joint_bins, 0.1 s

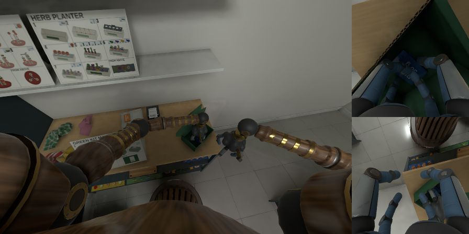R joints 80 73 -119 137 57 -84 18, 407 -302 211, 0 0 -100, 71 71 0, 80, tips 0 -50 179, 50 0 179, 0 50 179, -50 0 179. L joints 6 46 -87 75 46 -81 30, 572 -139 25, 0 0 -100, -75 66 0, 66, tips 0 37 180, 8 0 164, 0 -49 182, -7 0 164. Torso joints 612. Base. Head 5 55. Camera 108 2 966, 57 5 -82, 9 -100 0

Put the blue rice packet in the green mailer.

128 128 128 128 128 128 128 104 128 128 128 128 128 128 128 128 128 128 128 128 128 128 128 128 128 128 128 66 128 127 128 128 128 128 128 128 128 128 128 128 128 128 128 128 128 128
